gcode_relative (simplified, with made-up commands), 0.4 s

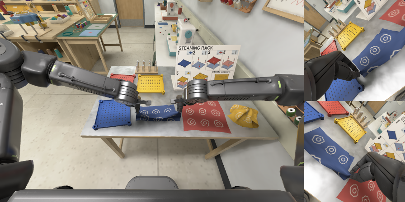R 448 -139 113, -20 -1 -98, 98 5 -20, 0, tips 7 33 105, 15 41 105, 5 38 53, -8 36 47, -18 35 43. L 445 73 108, -20 0 -98, -98 5 20, 0, tips 13 -33 105, 14 -43 106, 5 -38 52, -9 -36 47, -18 -35 43. Base. Head 0 50. Camera 131 0 565, 64 0 -77, 0 -100 0

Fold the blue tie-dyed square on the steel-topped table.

T1 G91 G1 X-16.3 Y0.0 Z-8.6 A-0.2 B0.8 C0.0 S0.4
T2 G91 G1 X-18.3 Y0.7 Z-14.1 A0.5 B1.5 C0.1 S0.3
